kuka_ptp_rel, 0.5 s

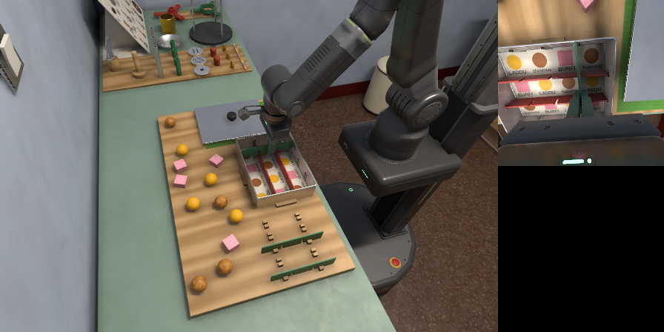R joints -2 33 106 0 41 2, 456 -50 68, 0 0 -100, 0 -100 0, 3. Torso joints 427. Base. Camera 721 536 749, -21 -61 -77, -96 28 3

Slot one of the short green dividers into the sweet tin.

PTP_REL {A1 0.01, A2 3.08, A3 0.66, A4 0.02, A5 -3.73, A6 -0.03}
GRIP(17.6)
